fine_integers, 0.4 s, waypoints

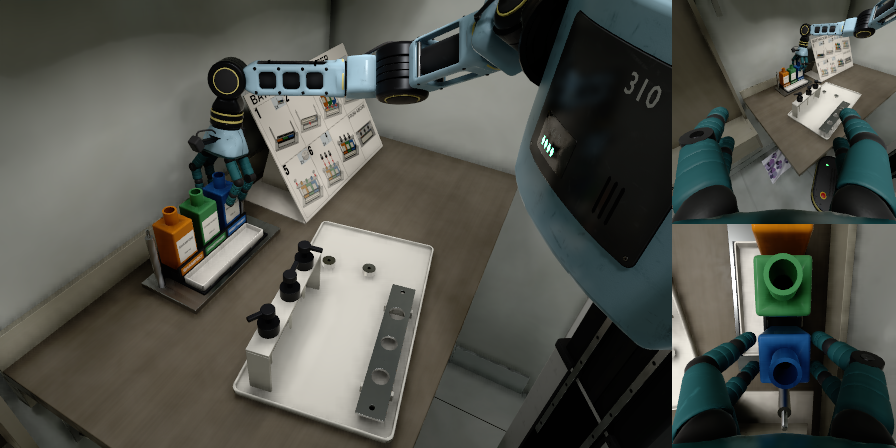R 521 -429 975, 14 21 -97, 85 -53 1, 56, tips 19 -36 131, 19 36 131, -19 36 131, -19 -36 131. L 326 283 1238, 37 -85 -37, -93 -37 -8, 112, tips 19 66 131, 19 -66 131, -19 -66 131, -19 66 131. Base. Camera 374 332 1506, -9 -77 -63, -100 7 5
52052,-42922,97549,-26313,-14606,-3407,5632,1863,-3634,13073,1857,3617,13115,-1857,3628,13112,-1857,-3562,13101,32598,28319,123758,17955,-12839,12913,11170,1857,6611,13103,1857,-6614,13101,-1857,-6614,13101,-1857,6615,13100,0,0,0

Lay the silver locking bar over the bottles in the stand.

52025,-42940,99080,-26375,-14658,-3428,5307,1863,-3320,13071,1857,3314,13112,-1857,3325,13110,-1857,-3301,13097,32614,28333,123751,17944,-12838,12932,11170,1857,6612,13103,1857,-6616,13100,-1857,-6616,13100,-1857,6616,13100,-7,-4,-1
